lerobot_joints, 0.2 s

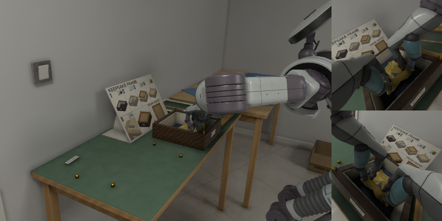R joints 91 23 -71 125 36 -86 64, 573 155 77, -2 14 -99, 89 46 4, 0, tips 22 44 154, 31 63 155, 5 59 151. L joints -26 104 41 141 42 -49 77, 559 247 78, 5 -14 -99, -99 13 -6, 0, tips 22 -44 154, 30 -64 155, 4 -60 154. Torso joints 370. Base. Camera -117 1373 637, 58 -74 -34, -78 -62 3
{"right_j1.pos": 91.0, "right_j2.pos": 23.2, "right_j3.pos": -71.2, "right_j4.pos": 125.2, "right_j5.pos": 36.4, "right_j6.pos": -85.8, "right_j7.pos": 63.7, "right_grip.pos": 0, "right_thumb_x.pos": 22.3, "right_thumb_y.pos": 44.5, "right_thumb_z.pos": 153.6, "right_index_x.pos": 30.6, "right_index_y.pos": 63.3, "right_index_z.pos": 155.2, "right_middle_x.pos": 5.4, "right_middle_y.pos": 58.8, "right_middle_z.pos": 150.8, "left_j1.pos": -26.2, "left_j2.pos": 103.5, "left_j3.pos": 40.9, "left_j4.pos": 140.9, "left_j5.pos": 41.5, "left_j6.pos": -49.3, "left_j7.pos": 77.2, "left_grip.pos": 0, "left_thumb_x.pos": 22.5, "left_thumb_y.pos": -43.6, "left_thumb_z.pos": 154.1, "left_index_x.pos": 29.9, "left_index_y.pos": -63.8, "left_index_z.pos": 155.3, "left_middle_x.pos": 4.1, "left_middle_y.pos": -59.7, "left_middle_z.pos": 153.9, "t1.pos": 369.9, "forward.pos": 0.0, "left.pos": 0.0, "turn_left.pos": 0.0}

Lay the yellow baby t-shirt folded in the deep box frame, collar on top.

{"right_j1.pos": 90.5, "right_j2.pos": 23.2, "right_j3.pos": -70.9, "right_j4.pos": 124.8, "right_j5.pos": 37.9, "right_j6.pos": -85.7, "right_j7.pos": 63.6, "right_grip.pos": 0, "right_thumb_x.pos": 27.2, "right_thumb_y.pos": 90.0, "right_thumb_z.pos": 130.7, "right_index_x.pos": 27.3, "right_index_y.pos": 30.8, "right_index_z.pos": 139.0, "right_middle_x.pos": 6.7, "right_middle_y.pos": 52.6, "right_middle_z.pos": 146.7, "left_j1.pos": -26.1, "left_j2.pos": 104.0, "left_j3.pos": 40.6, "left_j4.pos": 140.2, "left_j5.pos": 44.1, "left_j6.pos": -48.8, "left_j7.pos": 76.3, "left_grip.pos": 0, "left_thumb_x.pos": 27.4, "left_thumb_y.pos": -92.1, "left_thumb_z.pos": 130.0, "left_index_x.pos": 27.9, "left_index_y.pos": -31.6, "left_index_z.pos": 138.2, "left_middle_x.pos": 7.6, "left_middle_y.pos": -45.9, "left_middle_z.pos": 145.8, "t1.pos": 369.9, "forward.pos": -0.1, "left.pos": 0.2, "turn_left.pos": 0.0}
